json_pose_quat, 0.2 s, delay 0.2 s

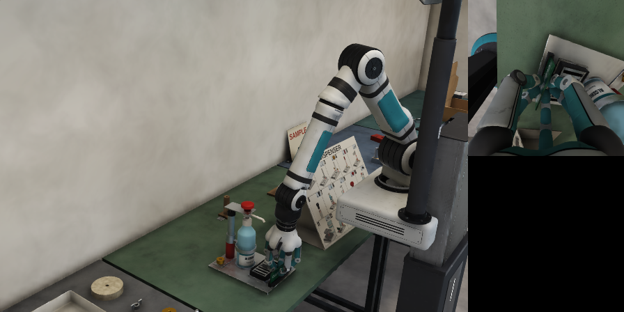R 257 363 48, 11 -3 -99, 80 -58 11, 15, tips 0 -20 146, 13 -4 147, 9 12 147, -8 10 147, -17 -7 146. Base. Camera -439 1542 943, 55 -75 -37, -79 -61 3
{"arm": {"position": [0.257, 0.363, 0.048], "rotation": [0.039, 0.889, 0.454, 0.041], "gripper": 0.015, "thumb": [0.000, -0.020, 0.146], "index": [0.013, -0.004, 0.147], "middle": [0.009, 0.012, 0.147], "ring": [-0.008, 0.010, 0.147], "little": [-0.017, -0.007, 0.146]}, "base": [0.000, 0.000, 0.000]}

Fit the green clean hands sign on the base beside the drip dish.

{"arm": {"gripper": 0.030, "thumb": [0.000, -0.023, 0.147], "index": [0.021, -0.007, 0.147], "middle": [0.013, 0.017, 0.147], "ring": [-0.014, 0.019, 0.147], "little": [-0.021, -0.006, 0.147]}}
